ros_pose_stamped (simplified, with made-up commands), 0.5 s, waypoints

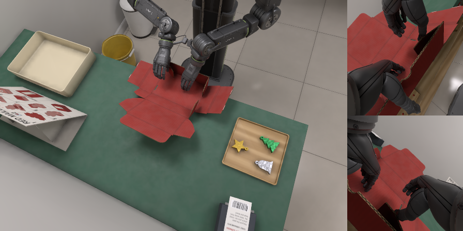R 360 -69 70, 35 5 -94, 93 10 35, 46, tips 14 8 104, 17 68 105, 3 67 105, -10 68 102, -23 70 92. L 320 37 21, -13 4 -99, -93 35 14, 81, tips 12 9 103, 18 -89 104, 4 -92 105, -10 -90 102, -23 -87 86. Base. Camera 778 244 869, -29 -22 -93, -40 91 -9
right_pose: {position: {x: 0.3599, y: -0.0694, z: 0.0700}, orientation: {x: 0.657, y: 0.732, z: 0.138, w: 0.116}}
right_gripper: {position: 0.0464}
right_thumb: {thumb_x: 0.0135, thumb_y: 0.0084, thumb_z: 0.1039}
right_index: {index_x: 0.0174, index_y: 0.0676, index_z: 0.1054}
right_middle: {middle_x: 0.0031, middle_y: 0.0672, middle_z: 0.1055}
right_ring: {ring_x: -0.0101, ring_y: 0.0680, ring_z: 0.1017}
right_little: {little_x: -0.0230, little_y: 0.0696, little_z: 0.0921}
left_pose: {position: {x: 0.3197, y: 0.0370, z: 0.0214}, orientation: {x: 0.569, y: -0.819, z: -0.055, w: 0.043}}
left_gripper: {position: 0.0806}
left_thumb: {thumb_x: 0.0116, thumb_y: 0.0087, thumb_z: 0.1027}
left_index: {index_x: 0.0180, index_y: -0.0894, index_z: 0.1041}
left_middle: {middle_x: 0.0039, middle_y: -0.0918, middle_z: 0.1046}
left_ring: {ring_x: -0.0104, ring_y: -0.0900, ring_z: 0.1021}
left_little: {little_x: -0.0233, little_y: -0.0867, little_z: 0.0864}
base: {forward: 0.0000, left: 0.0000, turn_left: 0.000}

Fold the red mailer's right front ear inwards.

right_pose: {position: {x: 0.3558, y: -0.1021, z: 0.1189}, orientation: {x: 0.646, y: 0.717, z: 0.195, w: 0.176}}
right_gripper: {position: 0.0450}
right_thumb: {thumb_x: 0.0124, thumb_y: 0.0104, thumb_z: 0.1050}
right_index: {index_x: 0.0174, index_y: 0.0672, index_z: 0.1054}
right_middle: {middle_x: 0.0031, middle_y: 0.0673, middle_z: 0.1055}
right_ring: {ring_x: -0.0101, ring_y: 0.0679, ring_z: 0.1017}
left_pose: {position: {x: 0.3186, y: 0.0365, z: 0.0135}, orientation: {x: 0.570, y: -0.817, z: -0.073, w: 0.050}}
left_thumb: {thumb_x: 0.0128, thumb_y: 0.0044, thumb_z: 0.1042}
left_index: {index_x: 0.0179, index_y: -0.0895, index_z: 0.1043}
left_middle: {middle_x: 0.0050, middle_y: -0.0926, middle_z: 0.1058}
left_ring: {ring_x: -0.0104, ring_y: -0.0897, ring_z: 0.1021}
left_little: {little_x: -0.0235, little_y: -0.0876, little_z: 0.0861}
base: {forward: 0.0000, left: -0.0002, turn_left: 0.000}
